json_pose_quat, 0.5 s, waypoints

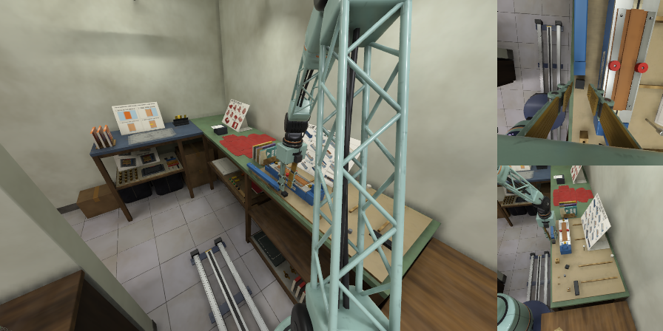R 543 -384 89, 0 -1 -100, -8 -100 1, 42. Base. Camera 55 162 648, 72 -45 -53, -53 -85 0
{"arm": {"position": [0.543, -0.384, 0.089], "rotation": [0.004, 0.999, -0.039, 0.002], "gripper": 0.042}, "base": [0.000, 0.000, 0.000]}

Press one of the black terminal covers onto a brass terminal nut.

{"arm": {"position": [0.543, -0.384, 0.067], "rotation": [-0.002, 0.999, -0.039, 0.001]}}
